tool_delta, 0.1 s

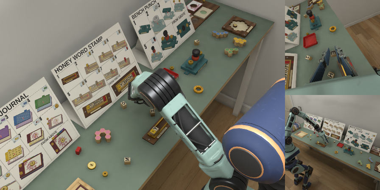R 127 1088 1036, 51 67 54, 72 1 -70, 23. Base. Camera 1175, 1 72 69, 100 -1 0

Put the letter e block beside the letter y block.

R482515462503501496490 B500500500
